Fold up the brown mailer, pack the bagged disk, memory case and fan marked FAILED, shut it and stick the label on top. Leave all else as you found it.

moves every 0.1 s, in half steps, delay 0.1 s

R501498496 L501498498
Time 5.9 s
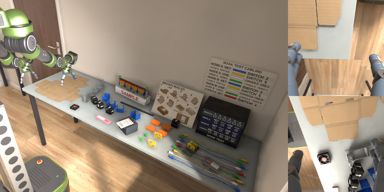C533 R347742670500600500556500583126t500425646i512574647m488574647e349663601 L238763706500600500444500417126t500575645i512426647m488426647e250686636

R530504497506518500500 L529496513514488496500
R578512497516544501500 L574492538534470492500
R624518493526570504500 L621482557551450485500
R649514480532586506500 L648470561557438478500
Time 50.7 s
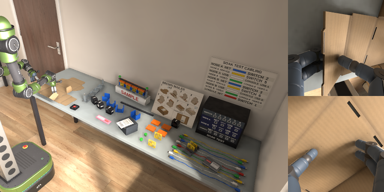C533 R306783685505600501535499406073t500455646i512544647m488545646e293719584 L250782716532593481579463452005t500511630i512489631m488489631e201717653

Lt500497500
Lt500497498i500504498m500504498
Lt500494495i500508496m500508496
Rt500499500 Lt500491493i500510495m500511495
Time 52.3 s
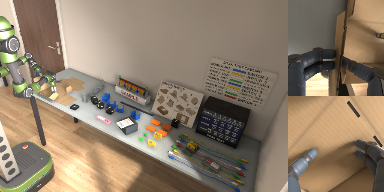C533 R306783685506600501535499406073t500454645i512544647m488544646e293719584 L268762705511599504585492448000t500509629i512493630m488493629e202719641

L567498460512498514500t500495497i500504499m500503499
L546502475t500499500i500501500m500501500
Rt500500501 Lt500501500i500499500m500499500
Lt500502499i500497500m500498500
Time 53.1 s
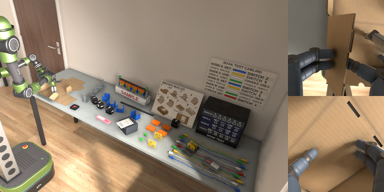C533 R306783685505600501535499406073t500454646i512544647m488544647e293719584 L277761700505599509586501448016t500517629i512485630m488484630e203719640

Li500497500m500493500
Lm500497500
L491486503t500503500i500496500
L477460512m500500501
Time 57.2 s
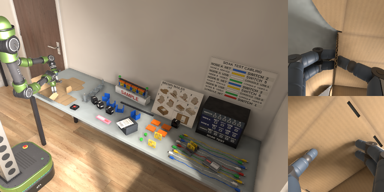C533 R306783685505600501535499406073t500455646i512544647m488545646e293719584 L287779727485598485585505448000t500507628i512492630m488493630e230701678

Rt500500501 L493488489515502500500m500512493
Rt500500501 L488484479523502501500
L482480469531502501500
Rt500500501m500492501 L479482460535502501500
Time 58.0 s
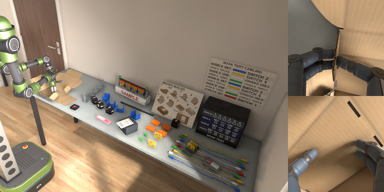C533 R305783685505600501536499407073t500455645i512544647m488545646e293719584 L283775720485598514584520450000t500507628i512492629m488493631e218715656

L473514447535500496500
Rt500500501 L473520452530500491500
Rm500492502 L474526456528500490500t500487492i500512495m500512491
L478530462524500489500
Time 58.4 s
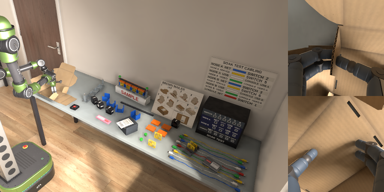C533 R305783685505600501536499407073t500454645i512544647m488545646e293719584 L280776715487595530585526455000t500506627i512492629m488493631e210718646

L481532467520500490500
Rt500500501 L484532472513502493500
L486530479m500513490
L490524484
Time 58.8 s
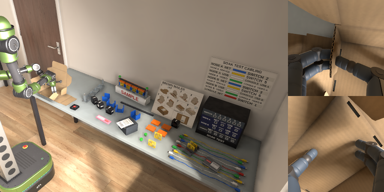C533 R305783685505600501536499407073t500454646i512544647m488544647e293719584 L277779710494590542587525459000t500506627i512491629m488493631e200720636

hold
hold
hold
Rm500492501 Lt500489493m500514488
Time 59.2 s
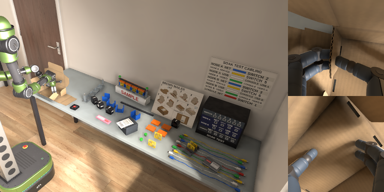C533 R305783685505600501536499407073t500454646i512544647m488544647e293719584 L276780709494590543587525459000t500506627i512491629m488493631e200720636

hold
R500526494t500497501i500503500m500496501
R500520494t500496501
R500508494m500497502
R500486494t500495500m500498501
R499454496t500502498i500496498m500494495
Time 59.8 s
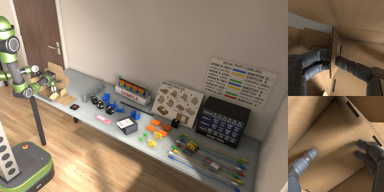C533 R305783684505600501536499407075t500452646i512547647m488542647e293719583 L276780709494590543587525459000t500506627i512491629m488493631e200720636

R501404498t500510490i500488488m500489483
R503362497504498495500t500511489i500487486m500491484 Lt500490495m500514488
R510372488519484481500t500513486i500488487m500493489
R519406479536468465500t500510491i500497494m500498497
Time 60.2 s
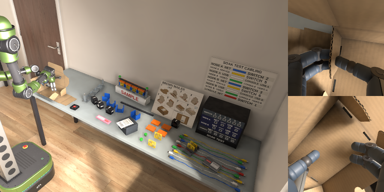C533 R306769684506600502536499407053t500462637i512534635m488531632e292720583 L276780709494590543587525458000t500506627i512491629m488493631e199720635

R528458471551454451500t500504494i500497497m500497499
R532494470557446447500t500503498i500497499
R534516473557448447500i500499499m500499499 Lm500515487
R533524475551454451500t500509497i500495498m500495498
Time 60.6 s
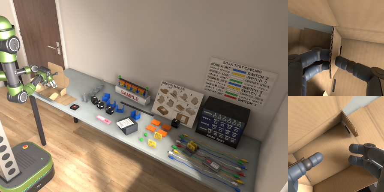C533 R311762681528590534561511422042t500470630i512529630m488528630e289719564 L276780709494590543587525458000t500506627i512491629m488493631e199720635

R528522477547460456500t500501500i500499500m500499500
R526522479542466461500m500501501
R522520482539468464500m500502501
R524518482536470465500
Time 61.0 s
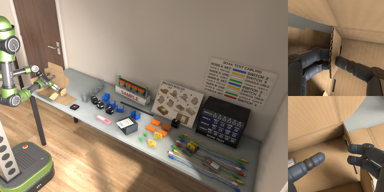C533 R315765679535574557577512437038t500472629i512528630m488527630e285717554 L276780709494590543587525458000t500506627i512491629m488493631e200720636

R524520482534470467500
R526520483534470467500 Lm500515486
R529522482534470467500
R531522482535470467500
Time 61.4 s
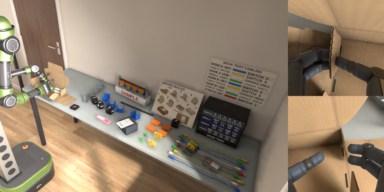C533 R319768676536556575587508452039t500471629i512528630m488528631e280716550 L276780709494590543587525458000t500506627i512491629m488493631e200720636

R523516486527478475500
R513508492517486485500 Lt500491496
hold
hold
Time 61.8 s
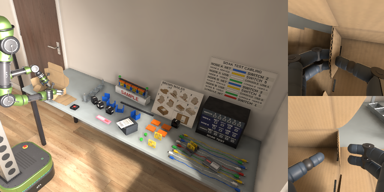C533 R322770675533540585593502463040t500471629i512528630m488528631e277716553 L276780709494590543587525458000t500506627i512491629m488493631e200720636

hold
R500500500 Lm500515485
hold
hold
R499498497
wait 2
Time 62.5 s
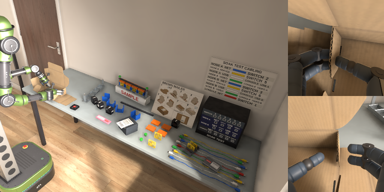C533 R322770675533540586593502464040t500471629i512528630m488528631e277716553 L276780709494590543587525458000t500506627i512491629m488493631e200720636

hold
hold
R498516499t500501500i500499500
R498534499500498500500i500500501 Lm500516484
R498544499t500503499i500498500m500498500
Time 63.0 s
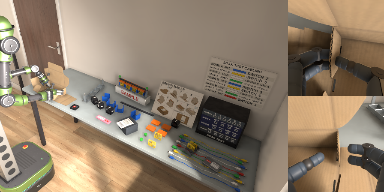C533 R322771674533540586593502464039t500471629i512528630m488528631e276716553 L276780709494590543587525458000t500506627i512491629m488493631e199720635

R498546499t500502500i500498500
R498542499t500504499i500497499m500497499
R500538500t500503500i500497500m500497500
R503526511i500498500m500498500
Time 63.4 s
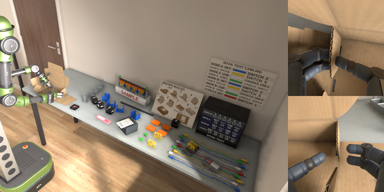C533 R322778674532540586593502465034t500474629i512526630m488525630e278717556 L276780709494590543587525458000t500506627i512491629m488493631e199720635

R508516521t500507497i500494498m500495498 Lt500492497
R511508531t500504500i500495500m500495500
R516508536t500507501i500492501m500492501
R515508538t500500501i500500501m500500501
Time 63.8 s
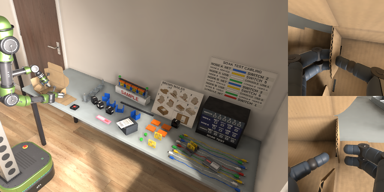C533 R323779678531542585593502465022t500480628i512519630m488520630e281718560 L276780709494590543587525458000t500506628i512491629m488493630e200720636

R514510536t500505498i500496499m500496499
R511512531t500504501i500495500m500495500
R507512523i500495500m500495500
R503512516t500503502i500496501m500496501
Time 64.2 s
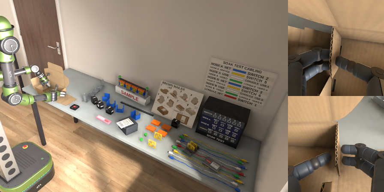C533 R326780683531544584594502465013t500485629i512515630m488515630e284719564 L276780709494590543587525458000t500506627i512491629m488494630e200720636

Rt500505500i500495500m500495500
Rt500505500i500495500m500495500
Rt500505500i500495500m500495500
Rt500505500i500495500m500495500
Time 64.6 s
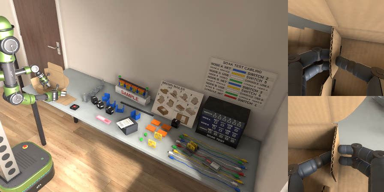C533 R326780684531545584594503465002t500490630i512510631m488510631e285719565 L276780709494590543587525458000t500506627i512491629m488494630e200720635

Rt500505500i500499500m500495500
R495510496506500495500t500502499i500498499m500499500 Li500512495m500516483
R495514494503500499500t500508494i500493496m500495496
R495514496503500499500t500513489i500489493m500490493
Rt500515487i500486492m500488492
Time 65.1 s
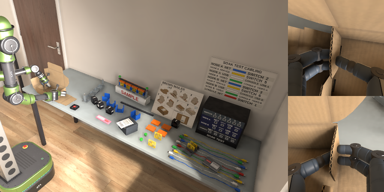C533 R326781684530546584594503465000t500492629i512509631m488508631e285719565 L276781709494590543587525458000t500506628i512491629m488494630e199720635

hold
Rt500514489i500487493
hold
hold
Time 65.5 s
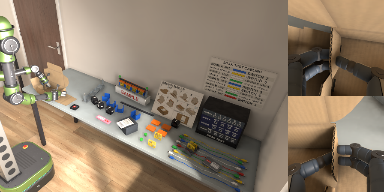C533 R326781684531546583593503464000t500493628i512509630m488509630e285719565 L276781709494590543587525458000t500506628i512491629m488494630e199720635

Lt500496499i500507498m500509492
L498506499t500499500i500501500m500501500
Lt500502500i500499500m500499500
L498504499t500503500i500498500m500498500
Lt500504500i500497500m500497499
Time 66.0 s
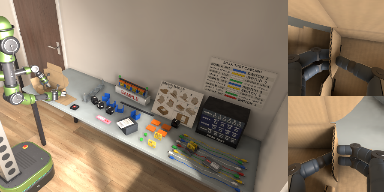C533 R326781684531547583593503464000t500493628i512509630m488508630e285719565 L276781708494590543587526458000t500508628i512489630m488492631e200720635

L498496499t500509501i500492500m500491499
L494474494t500513501i500487500m500487500
R493510496 L488448486i500491500m500490500
L483428480t500506501i500496501
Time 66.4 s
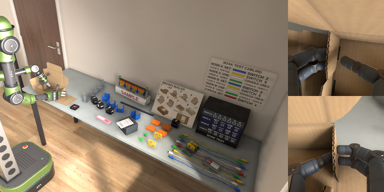C533 R326781684530547583593503464000t500493628i512508630m488508630e285719565 L275778708494590542587526458023t500520629i512479630m488481630e199720635

L477416478499500497500t500501500i500501500m500499500
L462392488493500489500i500502500
L441370500483502480500t500499500
L426350521474504469500
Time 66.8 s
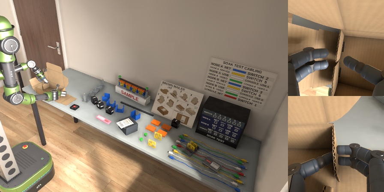C533 R326781684530547583593503465000t500494628i512508630m488508630e285719565 L271763705498592539588521457025t500521629i512480630m488480630e195720632

L420350540468506461500
L424378575466506456500
L429422606464508453500
L425496606462508453500
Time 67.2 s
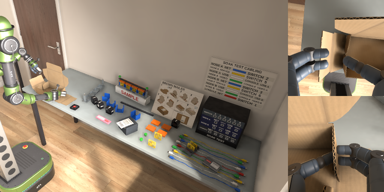C533 R326781684530547583593503465000t500494628i512508630m488508630e285719565 L261744712516595525588497453024t500521629i512480630m488480630e197720633

L417566585464508453500
L410620552468506456500
L414638526472504462500
L436608509481502473500
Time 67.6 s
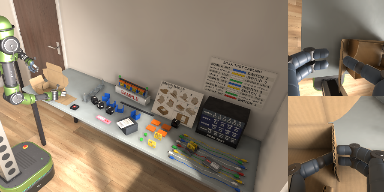C533 R326781684530547583593503465000t500494628i512508630m488508630e285719565 L248756725543590503581464453024t500521629i512480630m488480630e198719646

hold
hold
hold
hold
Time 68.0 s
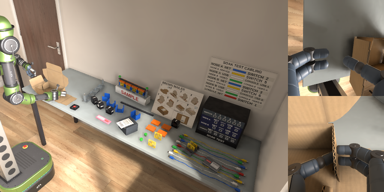C533 R326781684530547583594503465000t500494628i512508630m488508630e285719565 L243764725549587499578456455024t500521629i512480630m488480630e198719647

hold
L514514477498496499500
L526524456499492497500
L542524446497492495500
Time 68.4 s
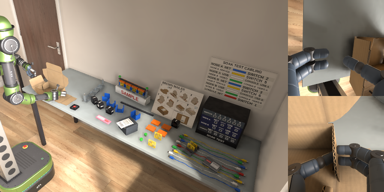C533 R326781684530547583594503465000t500494628i512508630m488508630e285719565 L245766723549587499578456456024t500521629i512480630m488480630e198719645

L551510451499496489500
L563500459503502476500
L575498461505508464500
L583504457506510456500
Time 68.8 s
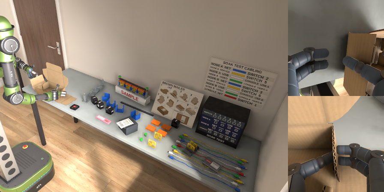C533 R326781684530547583593503465000t500494628i512508630m488508630e285719565 L254767716557582500574449456024t500521629i512480630m488480630e198720639

L587508456506512456500
L580512452504514466500
L571516449506516481500t500500501
L561520454512510495500t500501501
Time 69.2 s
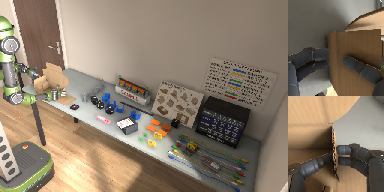C533 R326781684530547583594503465000t500494628i512508630m488508630e285719565 L266768710571570498560437451024t500521629i512480630m488480630e198720638

L552526462519502506500
L539532475523490522500
L527542481523482539500
L517550486523476553500t500504503
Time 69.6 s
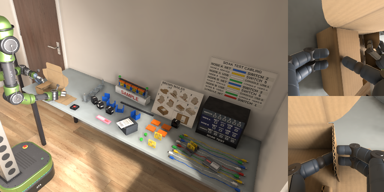C533 R326781684530547583593503465000t500494628i512508630m488508630e285719565 L274772704566575505565447445025t500521629i512480630m488480630e196720632

L507550492522472564500
L502550494520472569500t500500501
L499548496517472572500t500499500
L499542497516474568500t500493497i500504499m500503499
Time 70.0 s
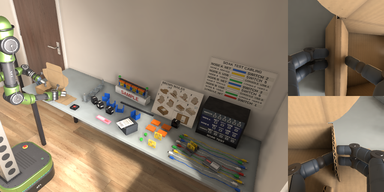C533 R326781684530547583593503465000t500494628i512508630m488508630e285719565 L274780703539590520583475450027t500523631i512480630m488479630e194720628

L498534499517476560500t500488493i500508497m500507497
L497522501516482543500t500483489i500512494m500512494
L496514501512488529500t500484489i500513493m500514493
L493510502t500486492
